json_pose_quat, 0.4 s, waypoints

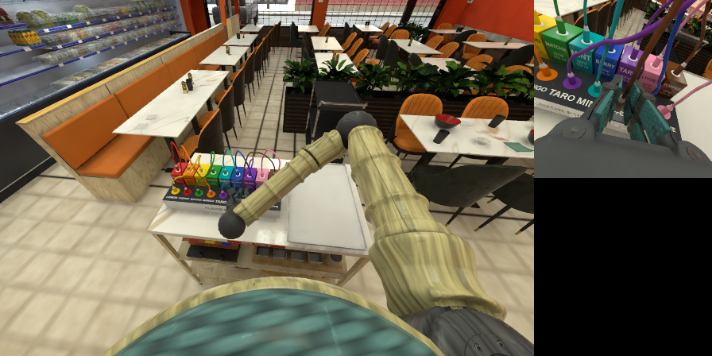R 650 -15 1054, 87 -21 -45, -24 -97 0, 14. Base. Head -11 46. Camera 130 -16 1688, 68 -14 -72, -19 -98 0
{"arm": {"position": [0.650, -0.015, 1.054], "rotation": [0.061, 0.846, -0.101, 0.519], "gripper": 0.014}, "base": [0.000, 0.000, 0.000], "head": [-0.196, 0.801]}

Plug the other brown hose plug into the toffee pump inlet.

{"arm": {"position": [0.696, -0.032, 1.036], "rotation": [0.077, 0.840, -0.126, 0.522], "gripper": 0.000}, "base": [0.000, 0.000, 0.001]}
